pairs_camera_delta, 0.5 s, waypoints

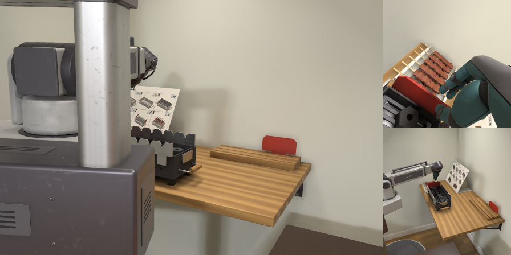R -285 -61 1347, -9 97 23, -88 -19 44, 17, tips 15 32 122, 24 64 123, 6 64 122, -9 31 78, -18 32 70. Base. Camera 427, 3 -98 -20

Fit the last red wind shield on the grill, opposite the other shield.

position x=+183 y=+7 z=+34 rotation rx=+3.8 ry=+23.0 rz=+10.5 thumb thumb_x=+0 thumb_y=+0 thumb_z=+0 index index_x=+0 index_y=+0 index_z=+0 middle middle_x=+0 middle_y=+0 middle_z=+0 ring ring_x=+0 ring_y=+0 ring_z=-1 little little_x=+0 little_y=+0 little_z=+1 | base forward=+0 left=+0 turn_left=+0.0
